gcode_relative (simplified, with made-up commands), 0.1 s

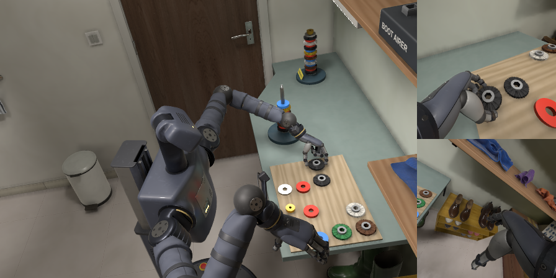R 460 -280 386, 0 0 -100, 100 0 0, 96, tips 15 -12 123, 21 106 124, 4 106 125, -13 107 122, -28 104 102. L 491 412 30, 6 -48 -87, -98 -17 3, 43, tips 15 -9 124, 15 -89 126, 6 -44 68, -10 -40 60, -21 -40 55. Camera 511 -873 1256, -28 73 -62, 96 21 -18

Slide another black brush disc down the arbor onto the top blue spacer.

T2 G91 G1 X-2.2 Y3.8 Z18.2 A0.0 B0.0 C0.0 S28.0
T2 M100 (middle) 0.0 0.0 -1.4
T2 M100 (little) -0.1 -0.6 -1.0
